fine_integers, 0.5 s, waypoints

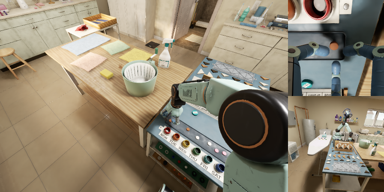R 409 321 36, -1 0 -100, 54 84 -1, 29, tips 0 -22 133, 20 11 133, -19 11 132. Base. Camera 38 256 665, 51 38 -77, 60 -80 0
40926,32084,3598,-8813,-30079,95,2876,0,-2227,13262,1956,1143,13251,-1916,1125,13243,0,0,0

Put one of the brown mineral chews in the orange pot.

40830,31576,1559,-8817,-30084,89,2603,0,-1928,13263,1759,999,13247,-1718,981,13240,-5,5,1
